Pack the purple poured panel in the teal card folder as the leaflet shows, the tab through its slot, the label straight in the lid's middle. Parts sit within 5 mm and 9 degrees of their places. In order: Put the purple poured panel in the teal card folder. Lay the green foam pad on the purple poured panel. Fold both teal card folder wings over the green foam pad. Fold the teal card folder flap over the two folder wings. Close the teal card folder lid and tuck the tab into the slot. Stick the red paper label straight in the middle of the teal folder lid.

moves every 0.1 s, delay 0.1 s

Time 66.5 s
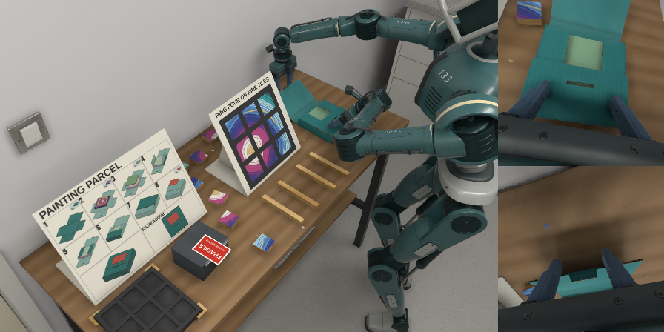C546 R534767620509599492568500574060e601696614 L580773575453576545570502571090e571718486

R520472479488500488500
R523475477489500488500e503489507
R525480477490500488500
R527486476492500491500
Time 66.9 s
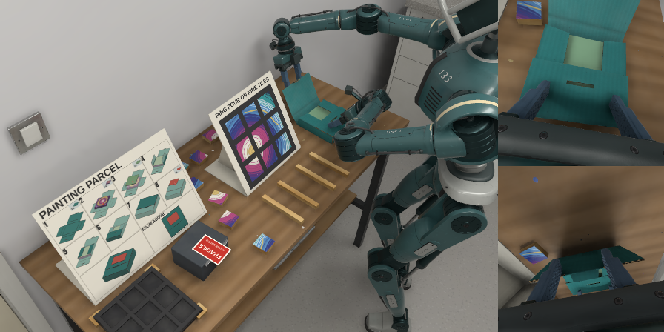C546 R543755611526594476568500574060e602692615 L580773575453576545570502571090e571718486

R528493475494500493500
R527499476496500495500
R526504476
R526508477499500500500
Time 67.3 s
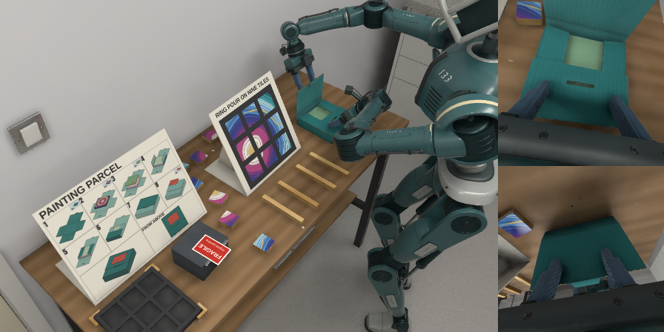C546 R555753600534589469568499574060e608691623 L580773575453576545570502571090e571718486

R525511478501500502500e519499516
R523516479504500505500
R521520480506500507500
R518526484508500508500
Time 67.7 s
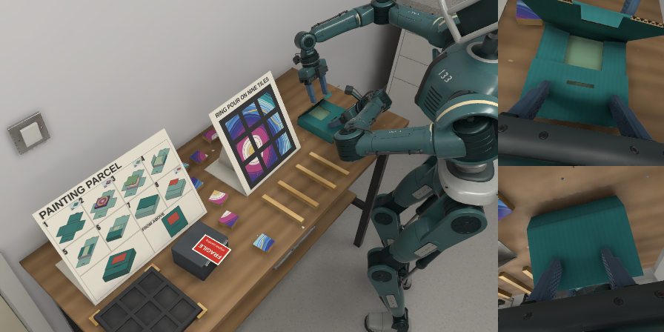C546 R565758591528592473568500573060e617691631 L580773575453576545570502571090e571718486

R514527488509499509500
R506520494506499506500
R500511500502500503500
R497507503501500502500
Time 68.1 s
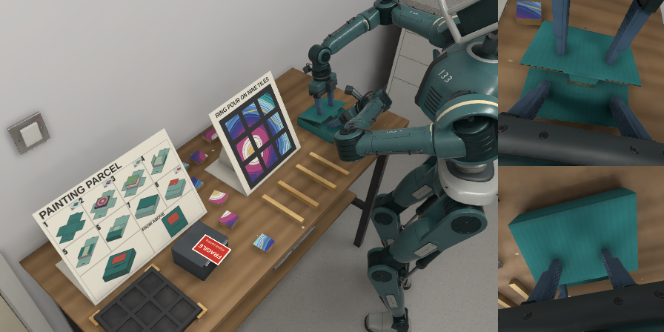C546 R570767586518597483568500574060e621692633 L580773575453575545570502571090e571718486

R497506504502500501500
R497505503
hold
R498501502500500500500
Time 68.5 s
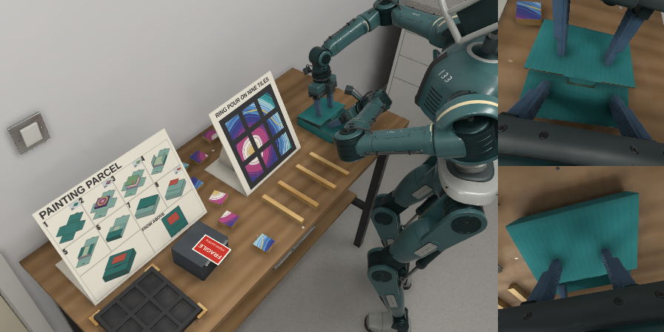C546 R569769587517597485568500574060e621693633 L580773575453575545570501571090e571718486

hold
R499501502
R499502502
R499503501
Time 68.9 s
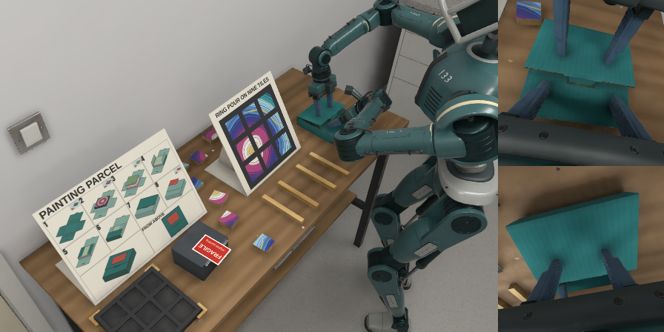C546 R569769587516597485568500574060e621693633 L580773575453575545570501571090e571718486

R499504501
R499505501
R499504501
R500504501
